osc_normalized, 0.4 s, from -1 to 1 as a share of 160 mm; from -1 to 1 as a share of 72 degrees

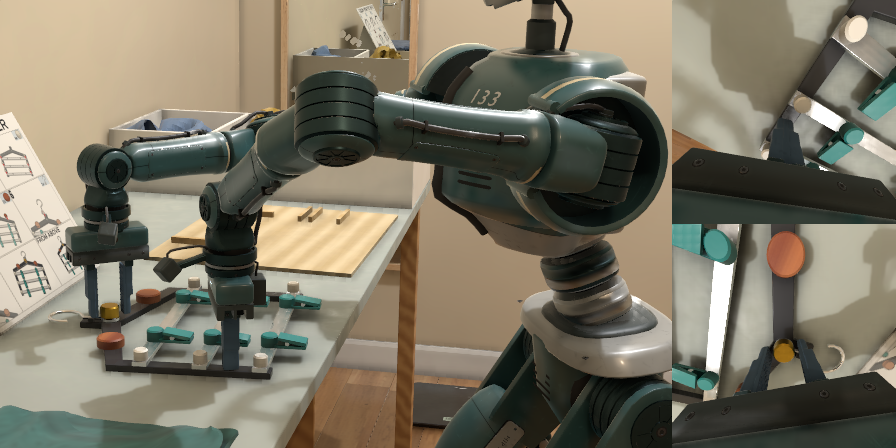R 592 -202 31, 0 0 -100, 97 25 0, 36. L 438 14 22, 0 0 -100, 1 -100 0, 0. Base. Camera 586 1377 556, -20 -95 -25, -98 20 2

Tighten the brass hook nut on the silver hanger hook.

[-0.004, 0.000, -0.004, -0.001, -0.001, 0.638, 0.34, 0.000, 0.000, 0.000, 0.000, 0.000, 0.000, 1.00, 0.000, 0.000, 0.000]
